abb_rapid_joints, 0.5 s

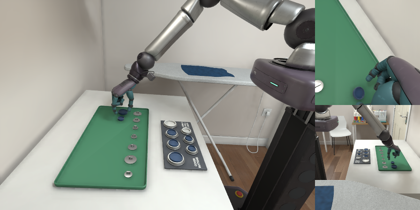R joints 39 74 28 78 24 17 -90, 630 -113 56, -1 1 -100, 84 54 0, 28, tips 15 16 124, 15 77 125, 6 43 74, -10 40 66, -21 39 59. Torso joints 782. Camera 492 576 433, -2 -90 -44, -100 -2 8
MoveAbsJ [39.5,74.0,28.2,77.5,24.2,16.9,-89.6], vmax, fine, tool0;
g_MoveTo 28.5;
Set_thumb [14.7,16.4,124.4];
Set_index [14.7,76.6,125.3];
Set_middle [6.4,43.2,74.1];
Set_ring [-9.8,40.3,65.8];
Set_little [-21.3,38.7,59.5];
Set_torso [781.5];

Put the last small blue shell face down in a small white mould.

MoveAbsJ [38.8,75.6,27.9,75.1,24.0,17.1,-89.7], vmax, fine, tool0;
g_MoveTo 28.2;
Set_thumb [14.7,17.0,124.3];
Set_index [14.7,76.4,125.3];
Set_middle [6.4,43.2,74.3];
Set_ring [-9.8,40.2,65.3];
Set_little [-21.1,38.5,59.5];
